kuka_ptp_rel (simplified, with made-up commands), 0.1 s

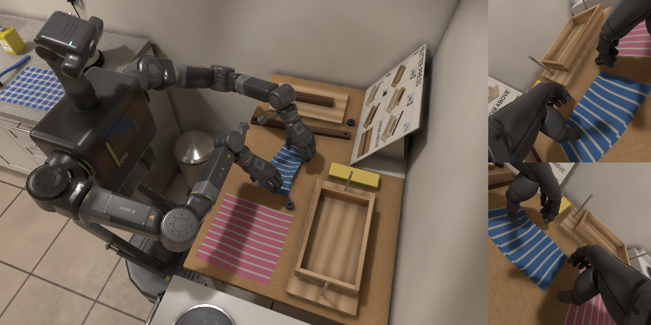R joints 73 -3 -89 88 34 -90 88, 447 140 59, 1 0 -100, 100 5 1, 64, tips 15 8 125, 21 87 125, 4 87 126, -13 87 122, -27 89 109. L joints 37 48 -28 96 62 -70 -8, 517 287 59, 0 0 -100, -84 54 0, 63, tips 15 -8 125, 21 -86 126, 4 -87 125, -12 -86 122, -27 -89 109. Torso joints 316. Base. Camera 659 -444 1045, -25 52 -81, 93 35 -6

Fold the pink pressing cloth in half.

R: PTP_REL {A1 -0.15, A2 4.08, A3 -0.14, A4 3.81, A5 -0.10, A6 0.29, A7 -0.05}
R: GRIP(74.3)
R: SET_index({index_x 0.0, index_y 1.2, index_z 0.1})
L: PTP_REL {A1 -0.39, A2 -1.56, A3 -1.14, A4 2.80, A5 -4.12, A6 -1.18, A7 5.55}
L: GRIP(75.1)
L: SET_little({little_x -0.3, little_y -1.2, little_z -0.4})
